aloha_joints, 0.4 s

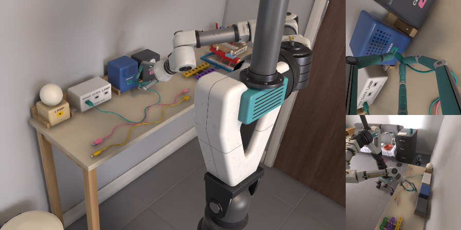R joints 86 61 -98 109 -144 48 65, 678 -240 62, 73 8 -67, -67 -8 -74, 15, tips 0 -29 199, 6 2 198, -6 2 198. Torso joints 285. Base. Camera -318 578 831, 56 -59 -58, -68 -73 8
[1.497, 1.065, -1.702, 1.905, -2.508, 0.829, 1.136, 0.09, 0.000, -0.029, 0.199, 0.006, 0.002, 0.198, -0.006, 0.002, 0.198, 0.285, 0.000, 0.000, 0.000]

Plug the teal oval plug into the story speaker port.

[1.508, 1.041, -1.728, 1.875, -2.518, 0.810, 1.142, 0.00, 0.000, -0.029, 0.199, -0.004, 0.000, 0.195, 0.003, 0.000, 0.195, 0.285, 0.000, 0.000, 0.000]
